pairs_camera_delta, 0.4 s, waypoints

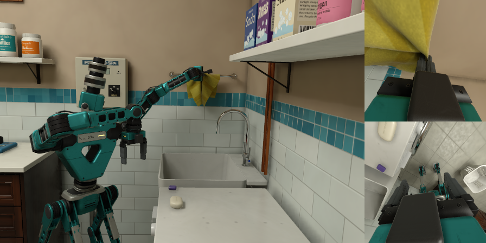R -211 163 1304, -2 99 15, -68 10 -72, 94. L 136 -320 2011, 34 -14 93, 2 -99 -16, 6. Camera 1420, 3 -99 -15

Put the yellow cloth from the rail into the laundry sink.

R: position x=+1 y=+0 z=+1 rotation rx=+0.0 ry=+0.0 rz=+0.0 | L: position x=-5 y=+1 z=-17 rotation rx=+0.2 ry=-0.1 rz=+0.2 grip=-6
